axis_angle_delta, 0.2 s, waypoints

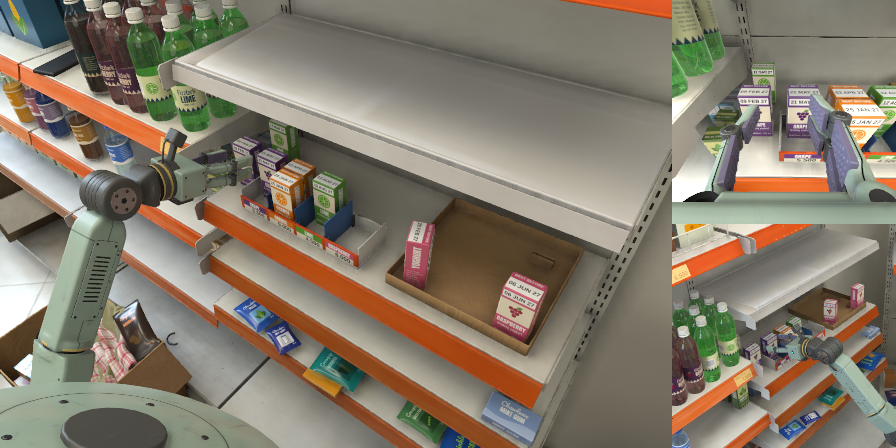R 783 215 887, 87 -40 -29, -42 -91 1, 58. Base. Camera 70 -172 1417, 72 19 -67, 22 -97 -4

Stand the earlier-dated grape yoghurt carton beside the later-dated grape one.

position: 3.7 2.1 -0.8; rotation: 0.17 -0.39 0.90 0.4
base: 0.0 0.0 0.0
